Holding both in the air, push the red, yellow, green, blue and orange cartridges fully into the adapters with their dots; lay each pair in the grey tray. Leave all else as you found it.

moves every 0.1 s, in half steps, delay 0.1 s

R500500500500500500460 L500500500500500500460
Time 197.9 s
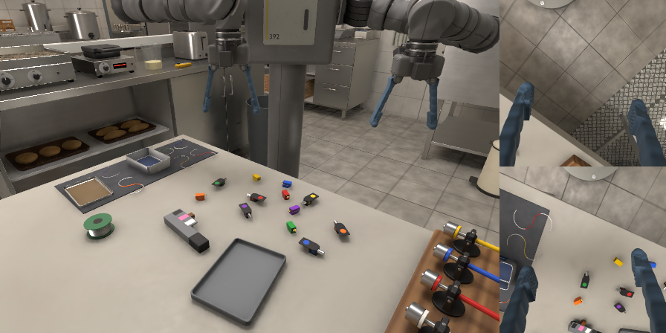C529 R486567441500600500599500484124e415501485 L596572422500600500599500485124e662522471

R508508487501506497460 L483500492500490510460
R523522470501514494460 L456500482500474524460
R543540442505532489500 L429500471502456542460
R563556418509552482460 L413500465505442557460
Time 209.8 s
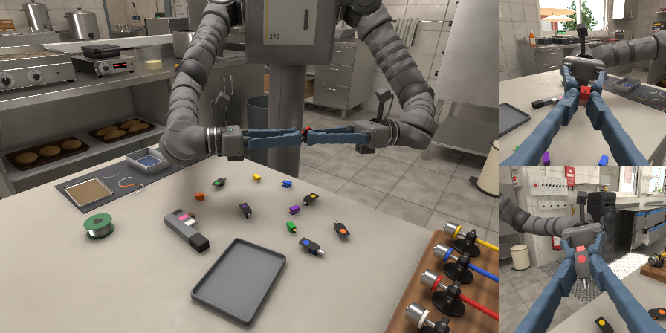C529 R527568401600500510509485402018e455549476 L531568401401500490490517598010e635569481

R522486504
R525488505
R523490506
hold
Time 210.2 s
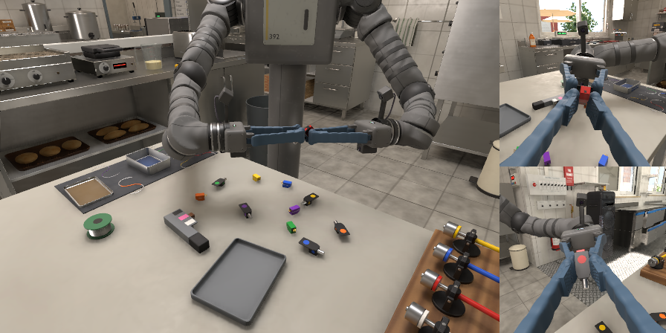C529 R528566401600501509509486401018e454550477 L532568401400499490490517598010e635569481

R509496503
R498502501 L490502500
R496502501
R496504501
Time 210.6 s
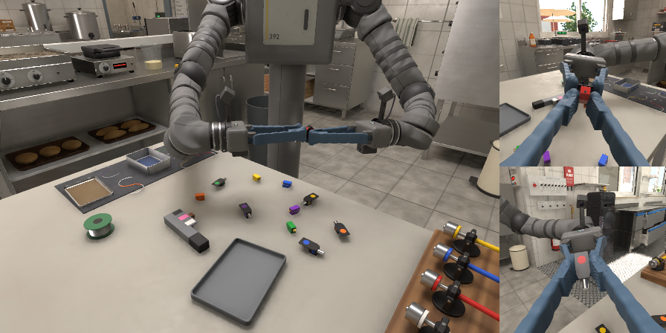C529 R529566401600500509509485401018e454550477 L531568401401500490490517598010e635569481

hold
hold
R500502500
hold
hold
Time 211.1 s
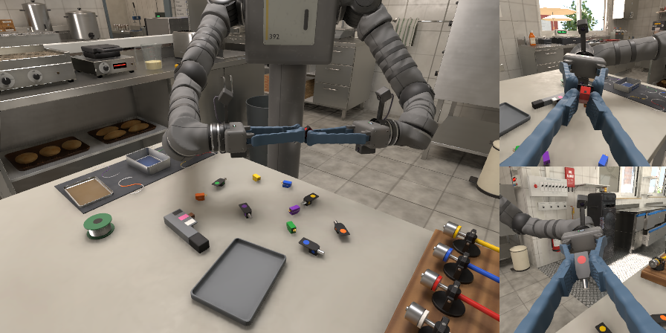C529 R528566401600500510509485402018e455550476 L531568401401500490490517598010e635569481

L500498500500500500518
hold
hold
hold
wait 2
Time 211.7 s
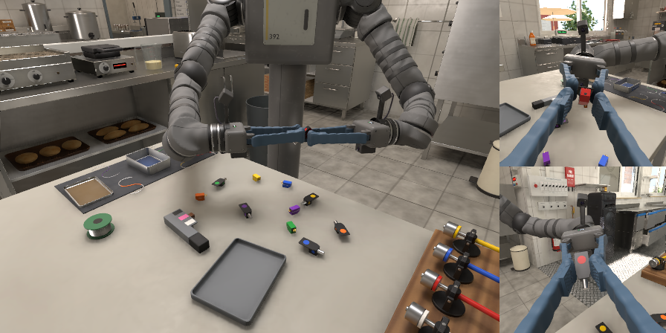C529 R528567401600500510509486402018e455550476 L531568401401500490490517598028e635569481

R496500498500502500500 L500502500
R474506491501504502500
R452516475504512507500
R434530438513530515500
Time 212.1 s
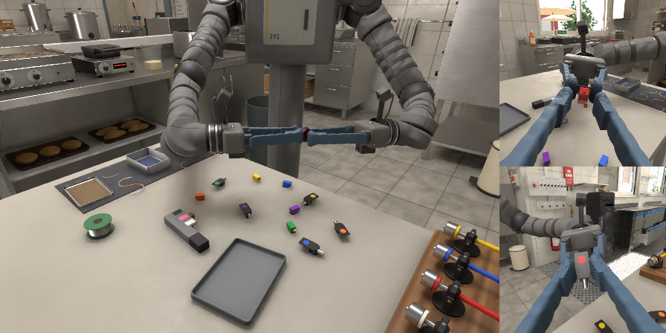C529 R526567400600501508508486401018e454550477 L531568401401500490490517598028e635569481

R431542402521548527500
R433550374528568534500e461522529
R438552363532582536500
R440548362532594534500
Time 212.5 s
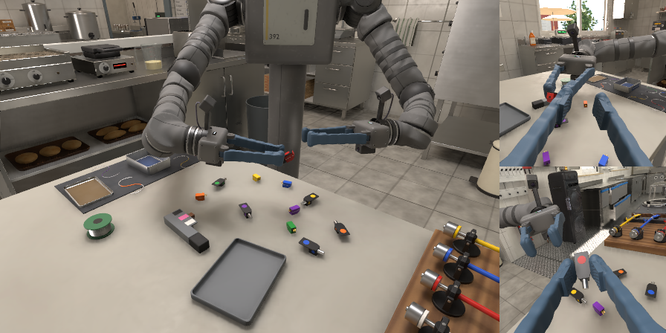C529 R515575384597517482482498402018e449549478 L531568401401500490490517598028e635569481

R442542365530598530500
R446538375523594523500e495522518
R453534384518590519500e519510499
R454538386513586515500e544500482
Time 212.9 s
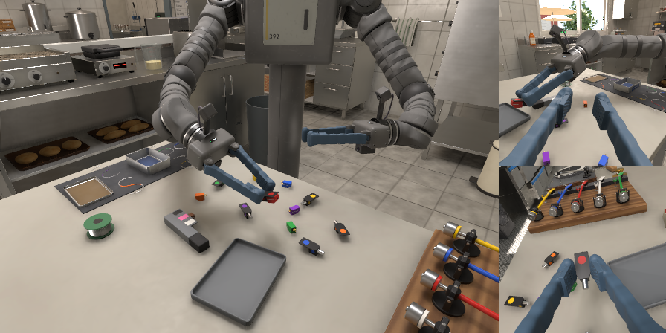C529 R505583362570540440433507426018e445554483 L531568401401500490490517598028e635569481

R452542380509586513500e578488462
R453550384506582513500 L500500500
R461560403502568511500
R474562433501550509500
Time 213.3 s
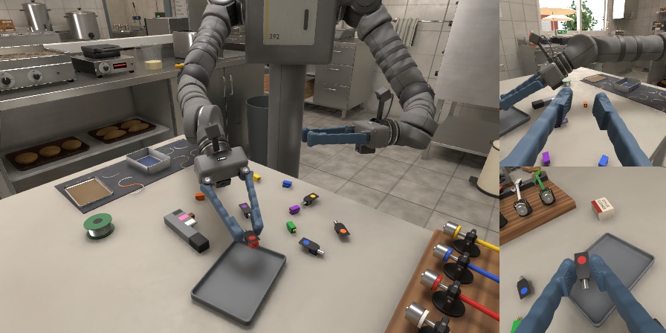C529 R497592342531549419406504466018e456552477 L530568401401500490490517598028e635569481

R488560465
R498548487
R501528497
hold
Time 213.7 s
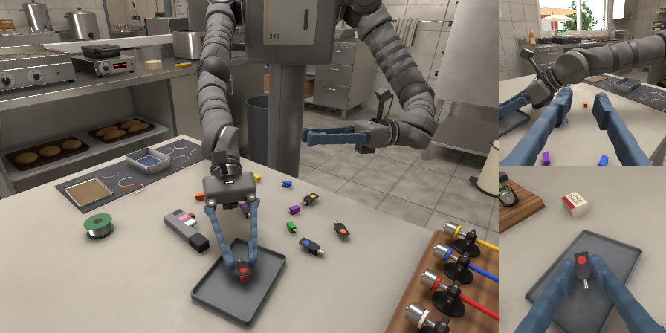C529 R494601336516550415402502482018e473547471 L530568401401500490490517598028e635569481

hold
hold
R500502500500500500510
R500500500500500500506
hold
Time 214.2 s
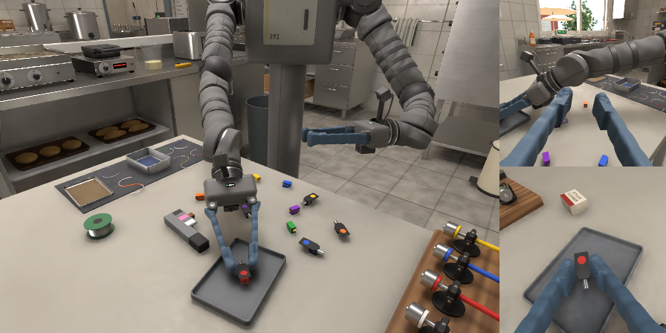C529 R494602336516550415402501482018e474546471 L530568401401500490490517598028e635569481

hold
R498490501 L493506504491500494500
R498464504499498498500 L481518511472500483500
R492446520499494498500 L471528517454502471511
